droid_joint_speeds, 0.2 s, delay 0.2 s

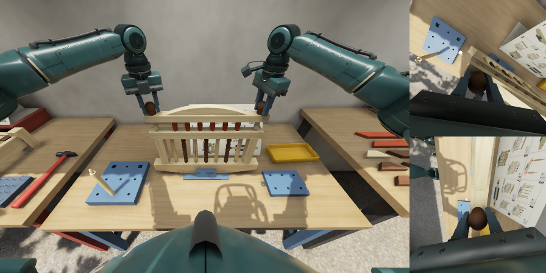R joints 96 33 -80 74 91 -105 114, 549 -203 383, 0 0 -100, 95 31 0, 35. L joints 104 33 -92 75 100 -98 -117, 547 197 383, 1 1 -100, 36 -93 0, 35. Torso joints 364. Base. Head 0 42. Camera 113 0 639, 75 0 -67, 0 -100 0

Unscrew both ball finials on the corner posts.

[0.02, -0.02, -0.02, -0.04, 0.01, 0.00, -2.05, 1.00, 0.06, 0.00, -0.08, 0.02, 0.04, 0.04, 2.04, 1.00, -0.002, 0.000, 0.000, 0.00, 0.00, 0.00]
